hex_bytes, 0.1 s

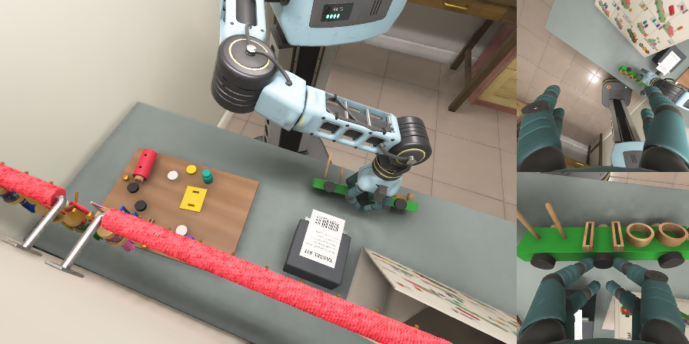R 267 611 286, -1 100 -5, 96 0 -26, 23, tips 18 -19 131, 19 20 131, -19 12 129, -19 -11 129. L 523 202 285, 0 100 0, -97 0 -24, 112, tips 19 66 131, 19 -66 131, -19 -66 131, -19 66 131. Base. Camera 1463, 2 86 51, 100 -3 0

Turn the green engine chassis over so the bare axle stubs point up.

7EE7FE872800800800EE1800800800800800800800800800800800800800800800800800800000800800800800800800800800800800800800800800800
